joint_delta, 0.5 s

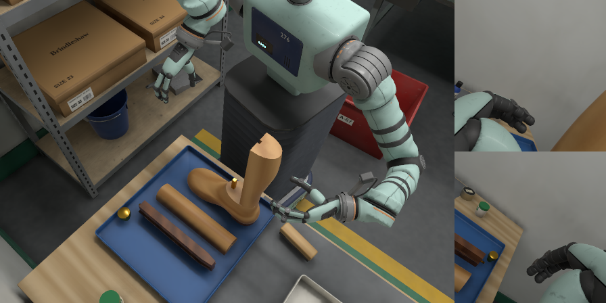R joints 124 51 -83 123 -129 98 -106, 420 -14 303, 1 7 -100, 100 -2 1, 68, tips 13 -1 105, 18 80 105, 3 81 105. L joints -9 41 34 124 127 -63 60, 389 325 250, 19 -98 -7, -98 -19 4, 62, tips 13 -4 104, 18 -77 106, 3 -78 105. Torso joints 225. Camera 739 477 934, -39 -38 -84, -75 65 6

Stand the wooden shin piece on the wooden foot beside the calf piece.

R382342443394347404641499t500499500i500500499m500499500 L498501504497507497497501t499502500i500501500m500502500
